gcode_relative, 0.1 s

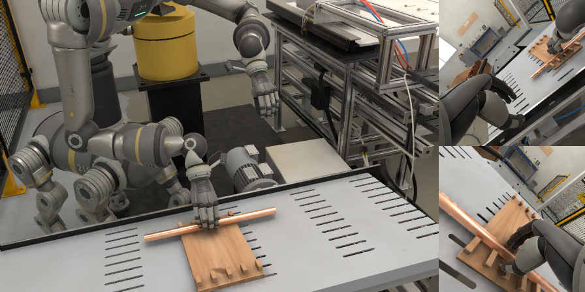R 625 -223 39, 8 -10 -99, 69 -71 13, 27, tips 13 20 104, 18 59 106, 3 59 105, -10 60 102, -23 62 92. L 620 91 209, 9 -9 -99, -70 70 -13, 30, tips 13 -18 105, 17 -61 105, 3 -61 105, -10 -61 102, -23 -63 91. Camera 1093 -914 749, -46 73 -50, 87 50 -6

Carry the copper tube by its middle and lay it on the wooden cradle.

T1 G91 G1 X0.6 Y-0.8 Z-1.8 A0.0 B0.0 C0.0 S27.2
T2 G91 G1 X0.0 Y0.0 Z0.0 A0.0 B0.0 C0.0 S30.2
